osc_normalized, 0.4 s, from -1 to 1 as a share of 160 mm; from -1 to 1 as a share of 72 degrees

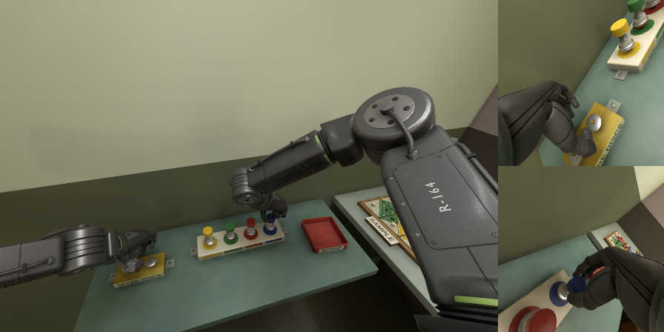R 518 -199 847, 0 0 -100, 30 -95 0, 25, tips 12 20 105, 21 55 106, 6 59 105, -8 34 55, -18 32 50. L 502 160 817, 0 0 -100, -92 40 0, 24, tips 13 -14 91, 13 -65 92, 5 -37 63, -8 -34 56, -18 -32 50. Base. Camera 139 -23 1318, 79 -22 -56, -27 -96 0

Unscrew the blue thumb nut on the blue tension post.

[-0.002, -0.004, -0.004, 0.001, 0.000, 0.105, 0.82, 0.006, 0.045, -0.010, -0.007, -0.007, -0.006, 0.000, -0.022, -0.003, 0.000, -0.001, -0.019, 0.005, 0.002, -0.017, 0.000, -0.002, 0.001, 0.000, 0.000, 0.000, 0.43, 0.000, 0.000, 0.000, 0.000, 0.000, 0.000, 0.000, 0.000, 0.000, 0.000, 0.000, 0.000, 0.000, 0.000, 0.000, 0.000, 0.000, 0.000]
